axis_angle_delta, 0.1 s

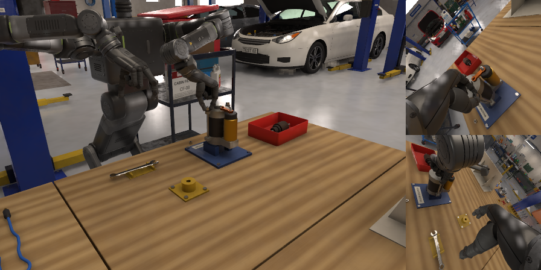R 403 -246 1082, 0 0 -100, 86 50 0, 92, tips 15 -7 124, 24 100 125, 6 100 125, -10 40 66, -22 39 59. L 457 1 995, 1 2 -100, -38 -92 -2, 1, tips 16 -35 124, 16 -58 125, 7 -44 71, -9 -40 63, -21 -39 57. Base. Camera 1147 -740 1312, -64 66 -39, 72 69 -2

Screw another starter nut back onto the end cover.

right position: 0.0 0.0 0.0; rotation: -0.48 -0.87 -0.08 0.1; thumb: 0.0 0.0 0.0; index: 0.0 0.0 0.0; middle: 0.0 0.0 0.0; ring: 0.0 0.0 0.0; little: 0.0 0.0 0.0
left position: 0.0 0.0 0.0; rotation: 0.01 0.00 -1.00 26.5; gripper: 0.0; thumb: 0.1 -1.3 -0.5; index: 0.3 1.5 -0.5; middle: 0.0 0.0 -0.3; ring: 0.0 0.0 -0.3; little: 0.1 -0.1 -0.2
base: 0.0 0.0 0.0
